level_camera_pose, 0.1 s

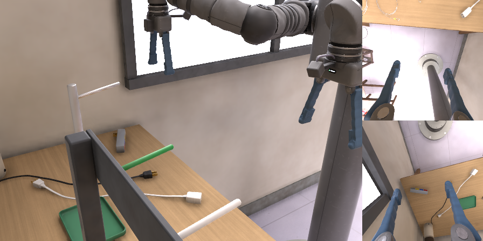R -72 294 1060, 0 100 0, 44 0 -90, 124. L 326 335 660, 0 100 0, -44 0 90, 124. Camera 575, -1 42 91, 100 1 0
R482573515500600500544500410124 L581584415500600500456500590124

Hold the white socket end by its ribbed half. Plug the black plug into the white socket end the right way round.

R482575513500600500543500410084 L579585415498600500457499590084
